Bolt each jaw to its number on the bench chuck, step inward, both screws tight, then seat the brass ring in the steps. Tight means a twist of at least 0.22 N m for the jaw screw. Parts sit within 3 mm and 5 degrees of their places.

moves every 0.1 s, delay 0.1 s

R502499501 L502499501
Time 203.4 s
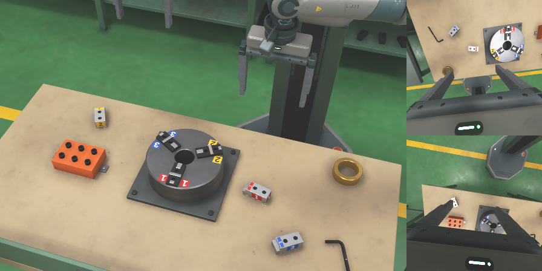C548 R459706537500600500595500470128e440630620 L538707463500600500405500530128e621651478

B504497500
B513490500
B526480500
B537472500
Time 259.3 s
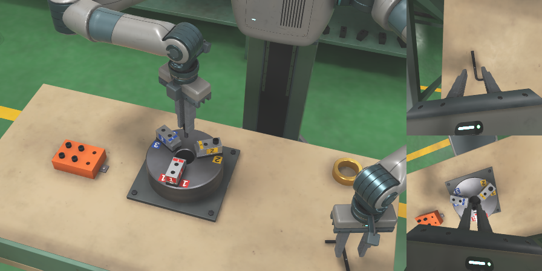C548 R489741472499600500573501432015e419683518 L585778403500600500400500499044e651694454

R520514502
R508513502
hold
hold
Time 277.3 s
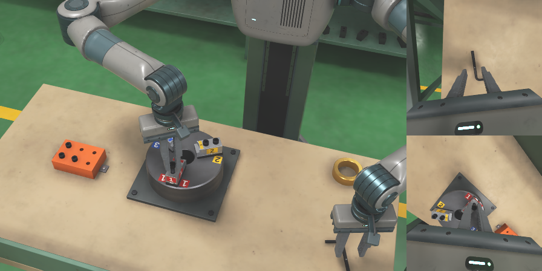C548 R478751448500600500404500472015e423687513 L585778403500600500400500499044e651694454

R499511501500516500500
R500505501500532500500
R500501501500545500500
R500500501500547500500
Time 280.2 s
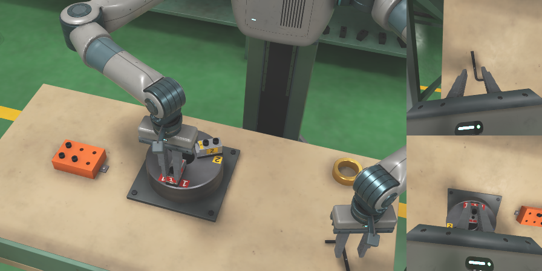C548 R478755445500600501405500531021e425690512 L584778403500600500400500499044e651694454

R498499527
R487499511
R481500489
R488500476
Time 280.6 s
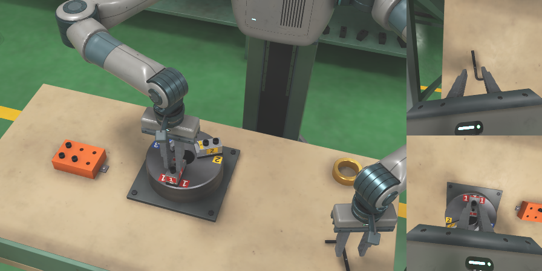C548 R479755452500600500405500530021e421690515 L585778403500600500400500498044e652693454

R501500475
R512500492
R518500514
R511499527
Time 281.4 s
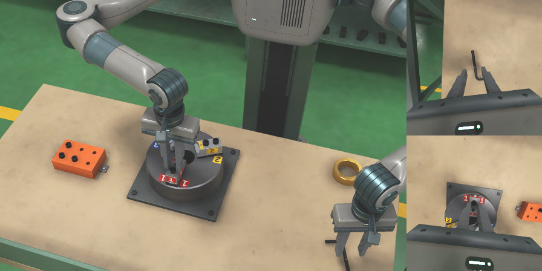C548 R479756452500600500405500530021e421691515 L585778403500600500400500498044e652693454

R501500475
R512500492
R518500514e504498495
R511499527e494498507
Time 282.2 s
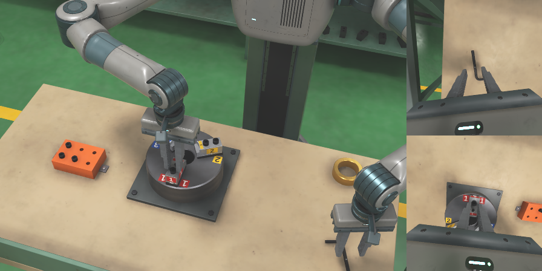C548 R479756452500600500405500530021e421690515 L585778403500600500400500498044e652693454

R501500476
R512500492
R518499514
R511498526
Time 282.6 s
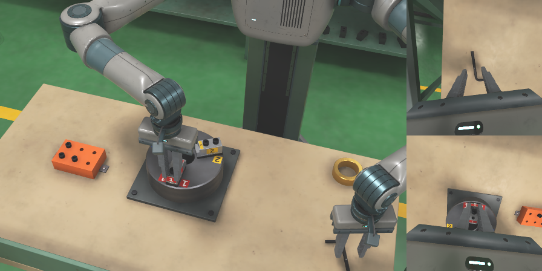C548 R478756445500600501405499531021e425690512 L584778403500600500400500499044e651694454

R498498527
R487498511
R481499489
R488500476
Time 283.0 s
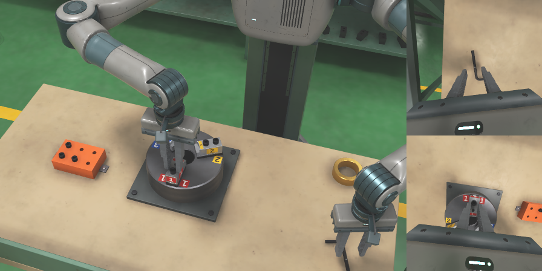C548 R479756452500600500405500530021e421691515 L585778403500600500400500498044e652693454

R501500475
R512500492
R518499514
R511498527
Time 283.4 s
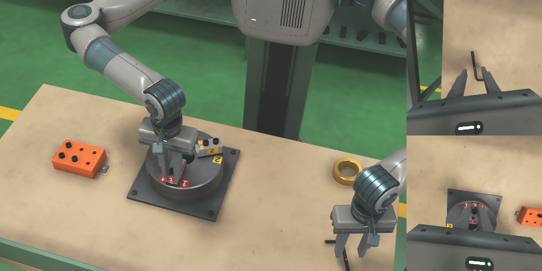C548 R478756445500600501405499531020e425691512 L584778403500600500400500499044e651694454

R498498527
R487498511
R481499489
R488500477
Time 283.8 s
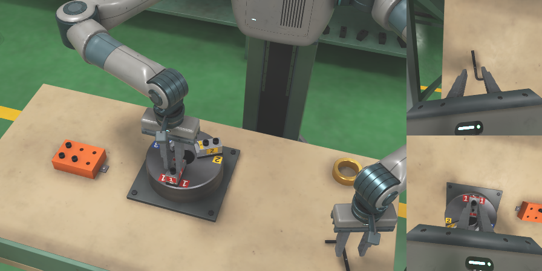C548 R479756451500600500405500530021e421691515 L585778403500600500400500498044e652693454

R502500476e517498483
R512500490499501501500e515497486
R518500512e504498496
R514499525
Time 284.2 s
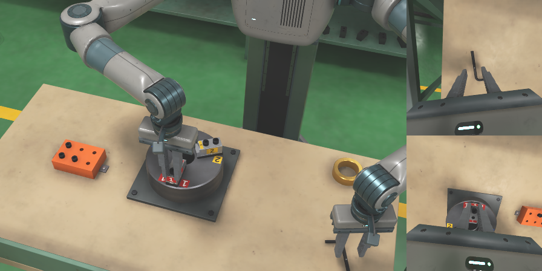C548 R478756445500600500405500531021e425691512 L584778403500600500400500499044e651693454

R507499525
R501498517
hold
R498499504
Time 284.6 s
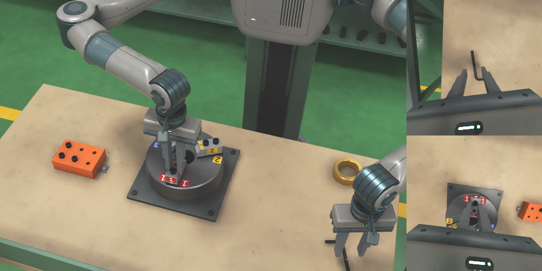C548 R480756452499600499405500531018e422690514 L585778403500600500400500498044e652693454

hold
hold
hold
R500491502
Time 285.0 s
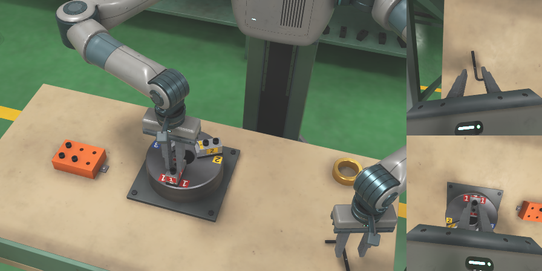C548 R479756452500600500405500531018e422690515 L585778403500600500400500498044e652693454

R499482502
R493476503500498500500
R483477506500496500503
R466486512500492500500
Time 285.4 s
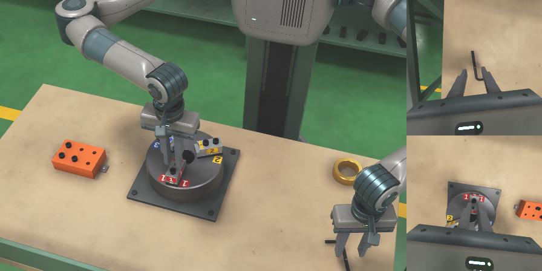C548 R478751452500600500404500529018e421688515 L585778403500600500400500499044e651693454

R449496518500488500503
R436504522500485500500
R429507524500483500500
R426508525500482500500
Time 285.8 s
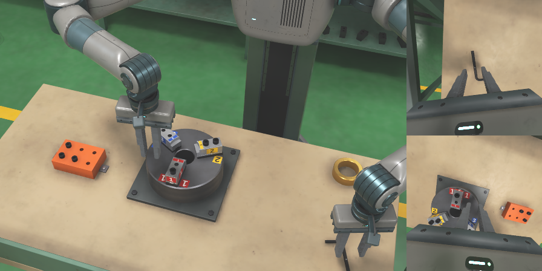C548 R462749458500600500401500516022e413688525 L585778403500600500400500499044e651693454

R425508525500482500503e471505548
R425507525500482500500e475503546
R426508525500482500500e478502545
R427510525500482501500
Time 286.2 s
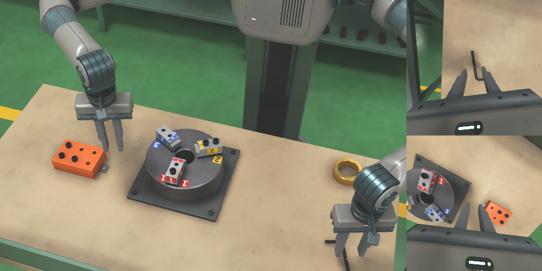C548 R437752466501600500400501495025e402689542 L585778403500600500400500498044e651693454

R429513524500483501500
R439524521500485501500
R452535517500488501503
R470543511
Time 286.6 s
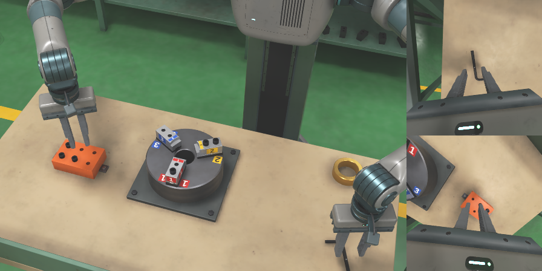C548 R414758473501600500403501477026e396691556 L585778403500600500400500499044e651694454

R484544506500496501500
R494538503
R499529502
R501517501
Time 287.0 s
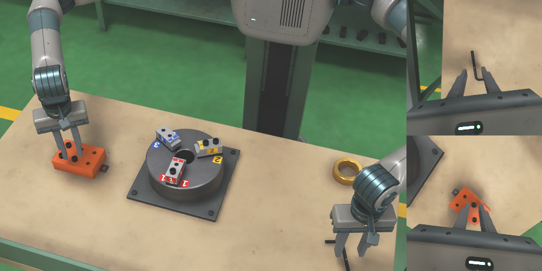C548 R408773475500600501404500472028e395697559 L585778403500600500400500499044e651694454

R501508501
hold
hold
hold
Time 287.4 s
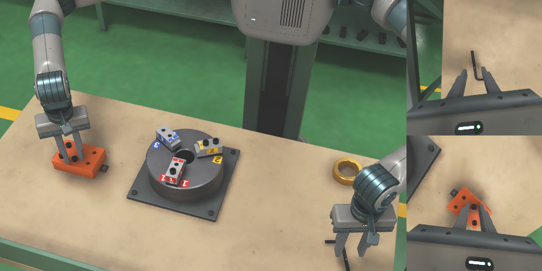C548 R408776475500600500404500472028e396699559 L585778403500600500400500499044e651694454

hold
hold
R502498501
R502498500
hold
hold
R501498501
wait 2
R501499501500500500472
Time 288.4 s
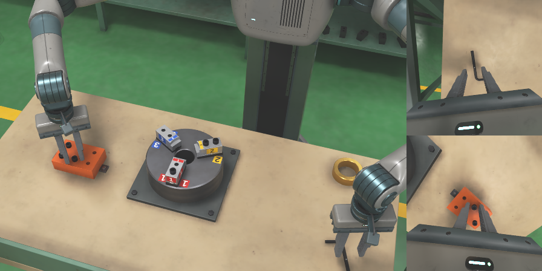C548 R408776475500600500404500472028e396699559 L585778403500600500400500499044e651694454

hold
hold
hold
R501495501
R501487501
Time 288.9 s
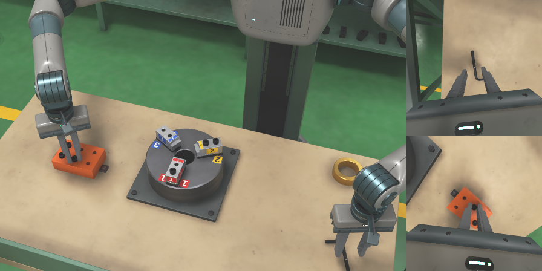C548 R408776475500600500404500472015e396699559 L585778403500600500400500499044e651694454

R501472500
R502454500
R508440499e500476495
R517433497e503472489
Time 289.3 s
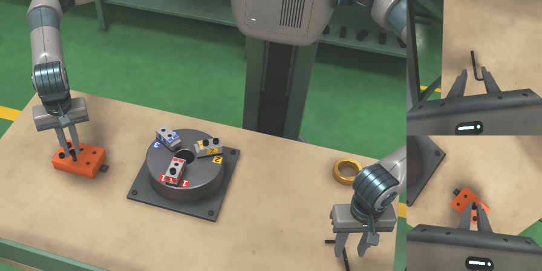C548 R408766475500600500404500472015e395696559 L585778403500600500400500499044e651694454

R531438493
R546449488
R559464485
R567477483
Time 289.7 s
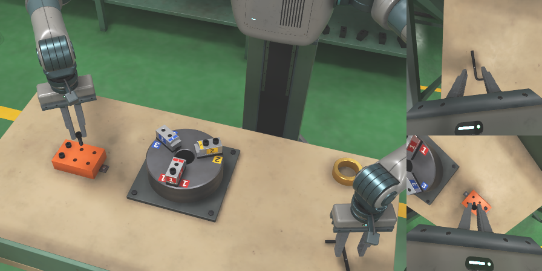C548 R419747472500600500404499472015e397688555 L585778403500600500400500498044e651694454

R572487481
R574492481
R575494481e526494452
R575495481e528494453
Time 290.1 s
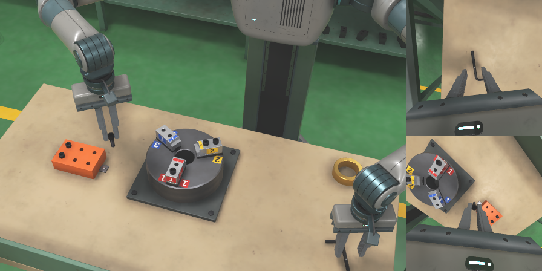C548 R442742465499600500404499472015e402685542 L585778403500600500400500499044e651694454

R575495481e533494450
R574495481e535494452
R568497483e535498455
R556500486e531500463
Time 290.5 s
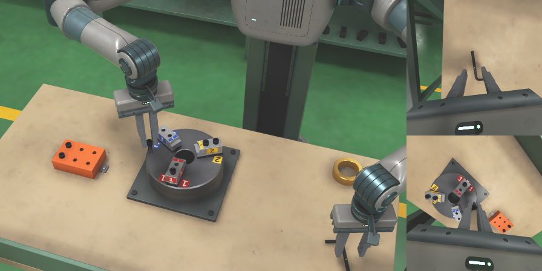C548 R467741458499600500404499472015e412683526 L585778403500600500400500499044e651694454

R540505491e523503474
R523511495
R511512498
R503509500
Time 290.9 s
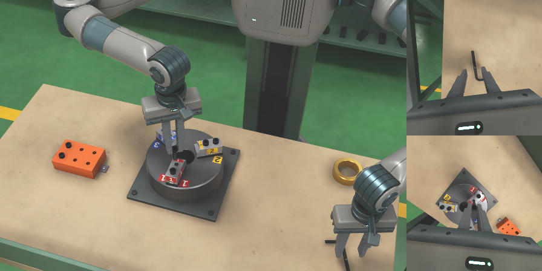C548 R480743455499600501404499472015e421683516 L585778403500600500400500499044e651694454

hold
hold
R500499502
hold
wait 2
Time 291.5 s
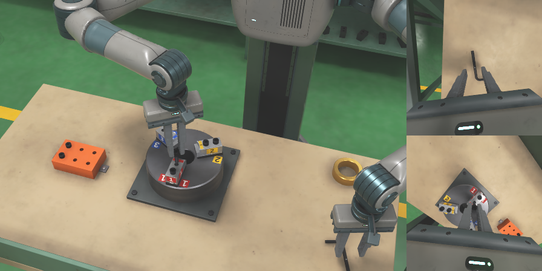C548 R481745455500600500404500472015e421684515 L585778403500600500400500498044e652694454

hold
R499499502
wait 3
R499505500
R499511500
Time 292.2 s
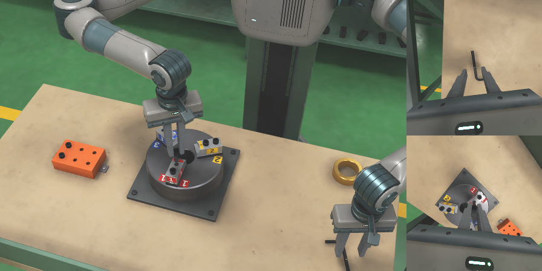C548 R480745455500600500404500472015e421684515 L585778403500600500400500499044e652694454

R499518500
R500521500
R500521501
R500518501499502500500
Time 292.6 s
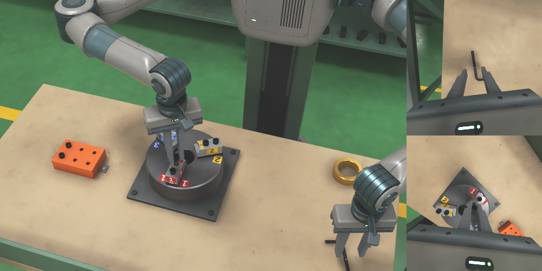C548 R480751454500600501404500472015e421687515 L585778403500600500400500499044e652694454

R500512502499516500500
R500506501499533500500
R499502501500545499500
R499502501500548499500
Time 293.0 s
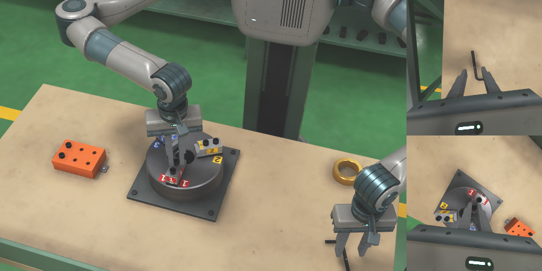C548 R480754455500600500400500493015e421690515 L585778403500600500400500499044e652694454

R500502501500535500500
R500502501500520500500
hold
hold
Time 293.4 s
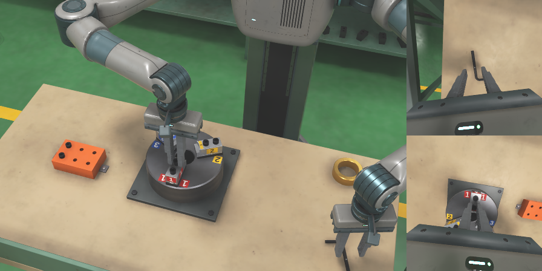C548 R480754455500600500404500530015e421690516 L585778403500600500400500499044e651694454

hold
hold
R500499501
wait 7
R500499501500500500510
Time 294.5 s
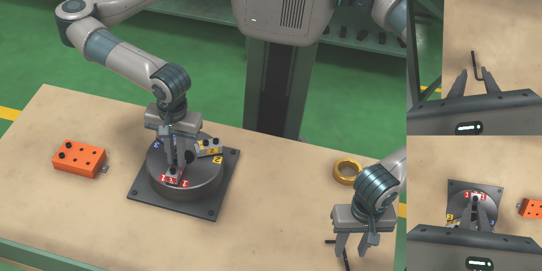C548 R480754455500600500405500531015e421690516 L585778403500600500400500499044e652694454

R500500501500500500504
R499502503
R496501511
R492500515
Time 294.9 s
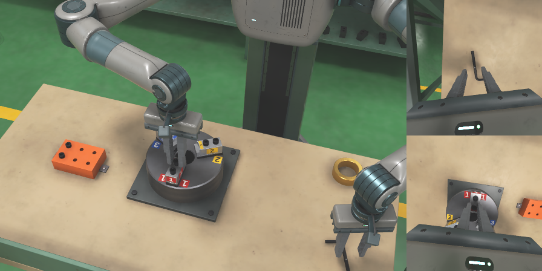C548 R480755455500600500405500531019e421690516 L585778403500600500400500498044e652694454

R489499501
R488499487
R497499479
R509499484
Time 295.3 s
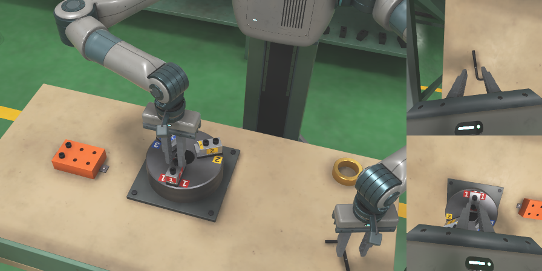C548 R480755454501600500405501530021e419691517 L586778403500600500400500498044e652694454

R516499505
R515500522
R503500528
R490499519
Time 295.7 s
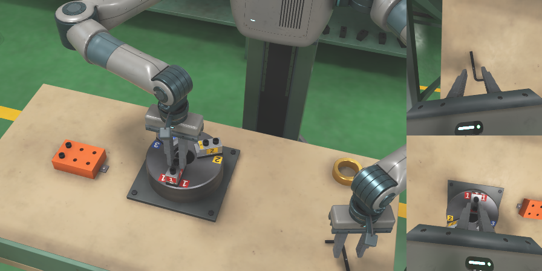C548 R481755455499600500405499531020e422690515 L584778403500600500400500499044e651694454

R483499498
R484500480
R496500475
R509500483
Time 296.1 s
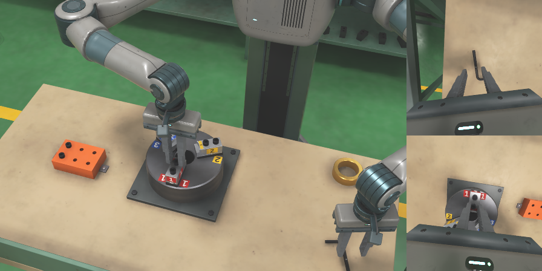C548 R480755454501600500405501530021e420691517 L586778403500600500400500498044e652694454

R516500505
R515499523
R503499528
R491499520
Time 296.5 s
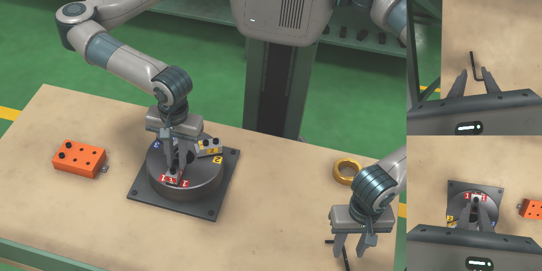C548 R481756455499600500405499531020e422691515 L584778403500600500400500499044e651694454

R483499498e493500507
R484501480e504499495
R495501474
R508501483
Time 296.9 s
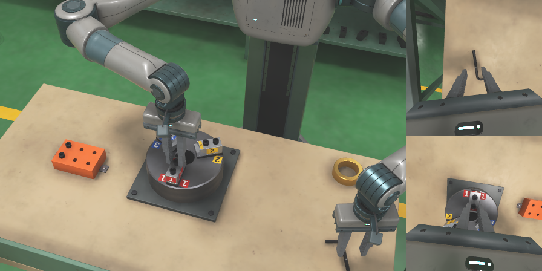C548 R480755454501600500405501530021e420691517 L586778403500600500400500498044e652694454

R516501505
R516499523
R504499528
R491499519
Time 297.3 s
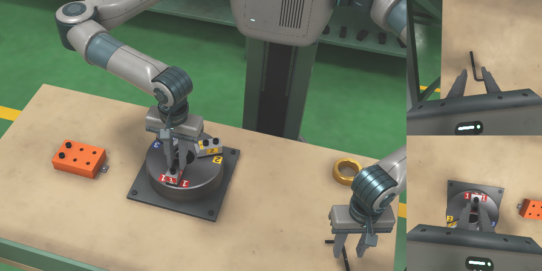C548 R481756455499600500405499531020e422691515 L584778403500600500400500499044e651694454

R482499497
R484500480
R496500475
R509500484
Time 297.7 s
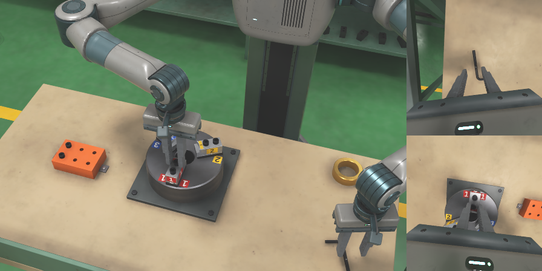C548 R480756454501600500405501530021e420692517 L586778403500600500400500498044e652694454

R516500505
R515499523
R503499528
R490498519
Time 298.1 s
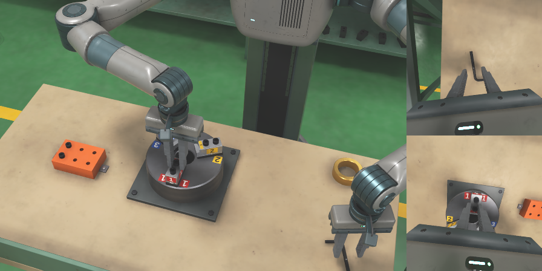C548 R481756455499600500405499531020e422691515 L584778403500600500400500499044e651694454

R482498497
R484499480
R496499475e513497485
R509500484
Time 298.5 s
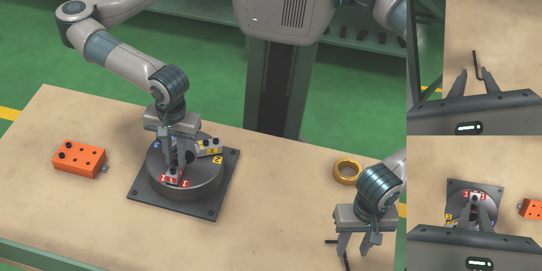C548 R480756454501600500405501530021e420692517 L586778403500600500400500498044e652694454

R516499505
R515499523
R503498528
R491498519
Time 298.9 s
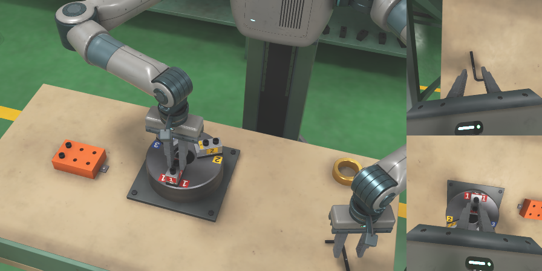C548 R481756455499600500405499531020e422691515 L584778403500600500400500499044e651694454

R483498497
R484500480
R495500475
R509500484
